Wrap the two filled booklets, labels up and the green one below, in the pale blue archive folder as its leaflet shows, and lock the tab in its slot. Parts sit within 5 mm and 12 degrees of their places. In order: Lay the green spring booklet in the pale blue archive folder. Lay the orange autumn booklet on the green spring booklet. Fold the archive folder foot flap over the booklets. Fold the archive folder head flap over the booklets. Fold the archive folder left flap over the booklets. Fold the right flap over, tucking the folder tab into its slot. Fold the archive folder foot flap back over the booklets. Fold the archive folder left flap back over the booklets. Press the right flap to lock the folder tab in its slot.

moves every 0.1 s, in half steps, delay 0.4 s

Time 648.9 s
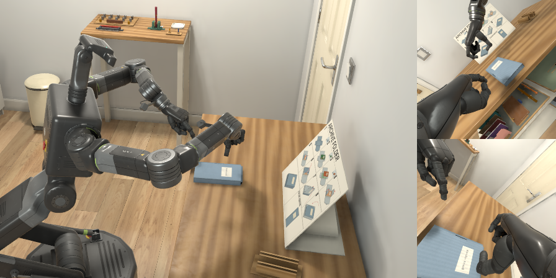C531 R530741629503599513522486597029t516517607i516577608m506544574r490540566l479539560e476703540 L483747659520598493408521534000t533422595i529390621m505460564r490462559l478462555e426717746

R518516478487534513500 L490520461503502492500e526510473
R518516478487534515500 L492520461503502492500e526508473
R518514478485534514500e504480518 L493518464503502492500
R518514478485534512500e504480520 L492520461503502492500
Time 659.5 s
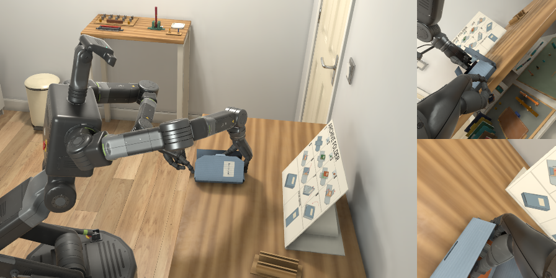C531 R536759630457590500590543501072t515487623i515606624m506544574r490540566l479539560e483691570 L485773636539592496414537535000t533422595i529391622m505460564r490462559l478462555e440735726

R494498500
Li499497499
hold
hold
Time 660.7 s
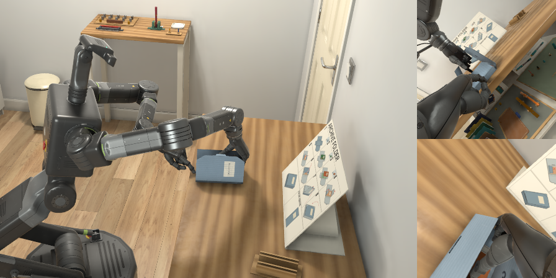C531 R533759630457590500590543501072t515487623i515604624m506544574r490540566l479539560e482690568 L485773636539592496414538535000t533422595i529390621m505460564r490462559l478462555e440735726

R503478499 L516464501503500509500i501501501
R497476497 L529474501503500509500i501502501
R492482497i500504499e496486505 L532488500503500509500
R494488500e496488505 L527498501503500509500
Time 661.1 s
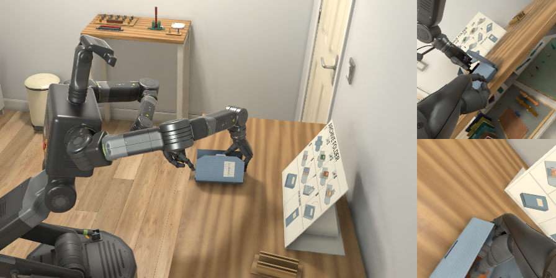C531 R536758630456590500590544501070t515487623i515601625m506544574r490540566l479539560e483691570 L484769635537593497413536535000t533422595i528388620m505460564r490462559l478462555e440732725

Re500496506 L518502502503500509500
L512506502502500507500
L506510502503500505500
L501512503
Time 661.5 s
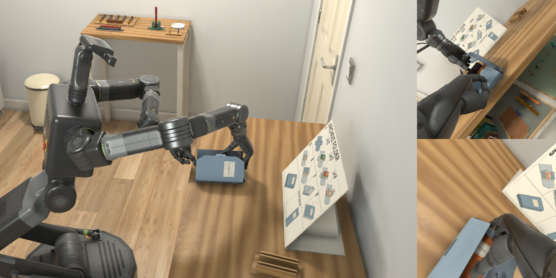C531 R536754629456590500590544501071t515487623i515603624m506544574r490540566l479539560e483689570 L489765635531595499411529536000t533422595i529390621m505460564r490462559l478462555e442727724

L497510501i499501500
L494508500
L489504501i499502501
L487504502
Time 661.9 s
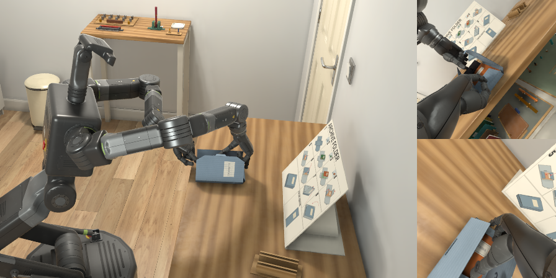C531 R536754629457590500590543501072t515487623i515606624m506544574r490540566l479539560e482688570 L492767636526597501410524536000t533422595i529390621m505460564r490462559l478462555e442726723

hold
Li501506502
Li501507503
Li501508503
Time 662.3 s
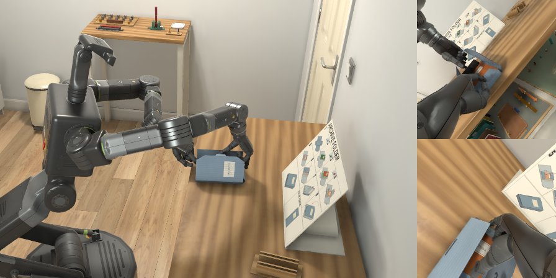C531 R536754629457590500590543501072t515487623i515606624m506544574r490540566l479539560e482688570 L491768635527596501410525536000t533422595i528387620m505460564r490462559l478462555e442727723

L494502500
R498498499 Li501509504
R499496485509504499500 L496502501i501510504
R498496468518510497500 L497504503
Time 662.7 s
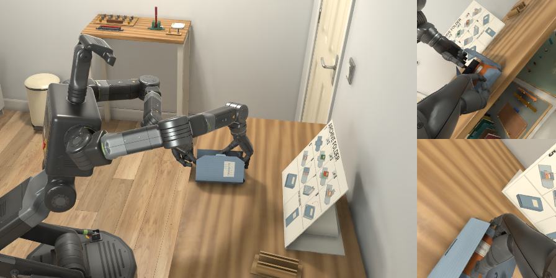C531 R536754629457590500590543501072t515487623i515606624m506544574r490540566l479539560e482688570 L490768636527596500410525536000t533422595i528386620m505460564r490462559l478462555e442727723

R495494452527514494500 Li500511503
R492494449530516491500
R487494451533514490500 Li500510503
R482494460531512489500 Li500510504
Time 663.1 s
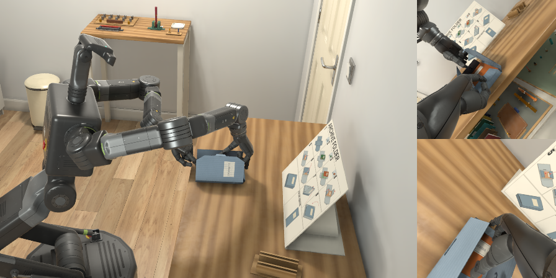C531 R536754628457590503590543501072t515487623i515606624m506544574r490540566l479539560e482689569 L490768636527596500410525536000t533422595i529387621m505460564r490462559l478462555e442727723

R470498475523508489500
R460502489512504483500e470516437 Li500511504
R454508498505502478500e476516452 Li500510503
R456516500502500475500
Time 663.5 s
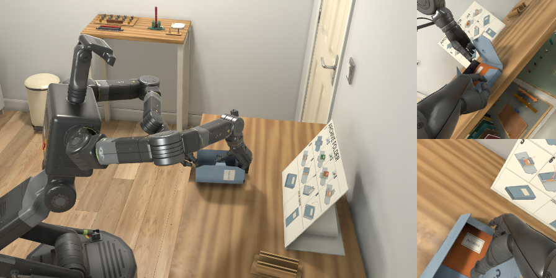C531 R535754619464590525593537500072t515487623i515606624m506544574r490540566l479539560e478691550 L490768635527596500410526536000t533422595i529389621m505460564r490462559l478462555e442727723

R460520501501500477500
R464524501501500477500e489528471 Li499511503
R474524502501500479500e493530477 L493506502
R483522501500500481500 L489508503
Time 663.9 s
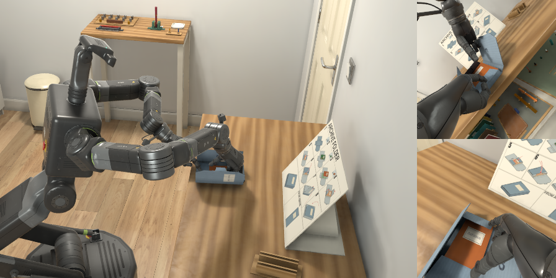C531 R527755617478591534597524500072t515487623i515606624m506544574r490540566l479539560e470694535 L490768636528596500410526536000t533422595i530389621m505460564r490462559l478462555e442728724

R489518503501500485500 L486508504
R493510502501500492500 L486506504i499510503
R496506501499500496500 L491506503
hold
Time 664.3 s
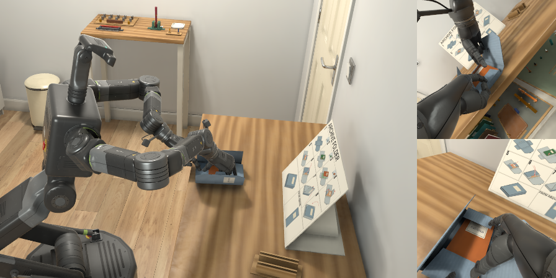C531 R523761617491594534600509500073t515487623i515606624m506544574r490540566l479539560e468699530 L490768635528596500410526536000t533422595i529390621m505460564r490462559l478462555e442728724

hold
hold
Ri500499500
hold
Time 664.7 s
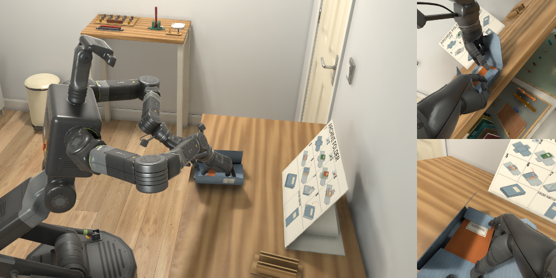C531 R522762617495594534600505500072t515487623i515606624m506544574r490540566l479539560e468700529 L489768636528596500410526536000t533422595i529390621m505460564r490462559l478462555e442728724

R497498501 L497504503
R495500503501502498500 L497502503
R493500502 L499500504i499510504
R492500504501504498500 L501500503
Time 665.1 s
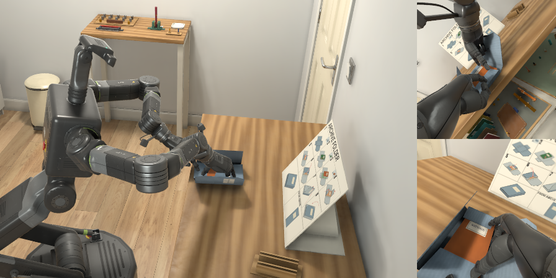C531 R522762617495594534600505500072t515487623i515605624m506544574r490540566l479539560e468700529 L489768636527596500410526536000t533422595i529390621m505460564r490462559l478462555e442728724

R493498502i499500500 L503500503
R492498504 L503502503
R493498502498502499500i500500501 Li498508502
hold
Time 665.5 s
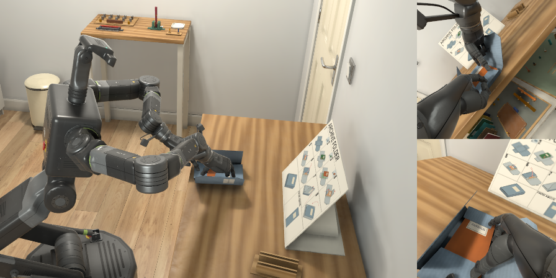C531 R522763617497594534600504499072t515487623i515605624m506544574r490540566l479539560e468700529 L489767636527596500410525536000t533422595i529392622m505460564r490462559l478462555e442727724

L499504504
L499504504501500503500i498506502
Li498505501
hold
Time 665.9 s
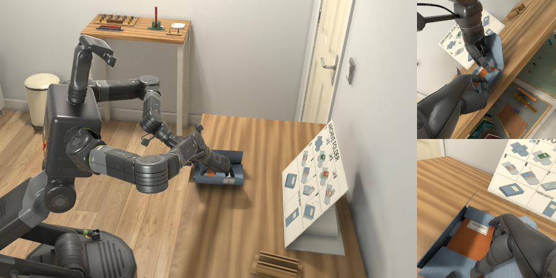C531 R521763617498594534600503497073t515487623i515606623m506544574r490540566l479539560e468700529 L490767635527596500410525537000t533422595i529394623m505460564r490462559l478462555e442727724

Ri500502499 Li498504501
R502496501501500498500 L499502504i498502501
R504496501501500496500 L499498504e503490499
R508496503 L501496504i499502500
R508498503499498496500 Li499502500
L501498503i499501500
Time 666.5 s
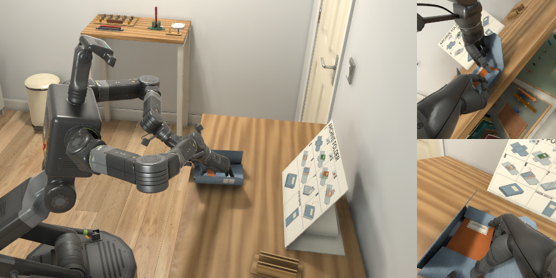C531 R521763617498594534600503497072t515487623i515604624m506544574r490540566l479539560e468700530 L490767635527596500411525537000t533422595i529393622m505460564r490462559l478462555e442727724

Ri500505498
hold
Ri500506498 L497498501i500501501
Ri500506498
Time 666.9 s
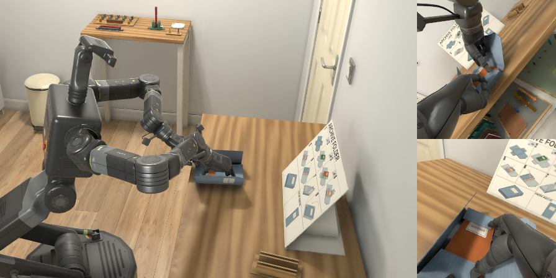C531 R523763617500594534600500498071t515487623i515603625m506544574r490540566l479539560e469701530 L490767636526596500410524537000t533422595i528393622m505460564r490462559l478462555e442726724

Li501500500
hold
hold
R497500501 Li500499500
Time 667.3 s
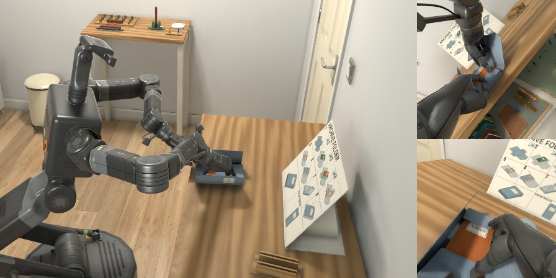C531 R523763617500594534600500498072t515487623i515606624m506544574r490540566l479539560e469701530 L490767636526597501410524537000t533422595i528392622m505460564r490462559l478462555e442726724

R497500501501500498500i499499500 L500498500
R497502501500500494500 L500496500
R496504501501500492500i500498501 L495492503
R496506499501500490500i500498501 L471486511495498503500
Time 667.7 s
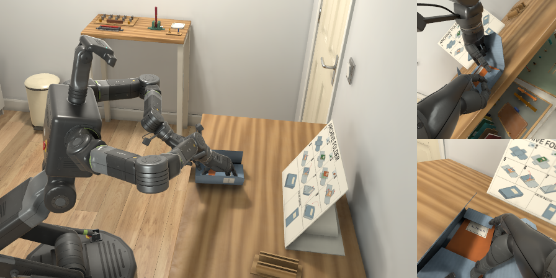C531 R523763617500594534600500498074t515487623i515609622m506544574r490540566l479539560e469701530 L490767636526597501410524537000t533422595i529391622m505460564r490462559l478462555e442726724

R498506499501500492500t500501500 L447482527489496507500
R497508501498500493500t499502501i500498501 L446492556482494511500
L467506582475494513500e429520594
Rt498504501 L496520594470494513500
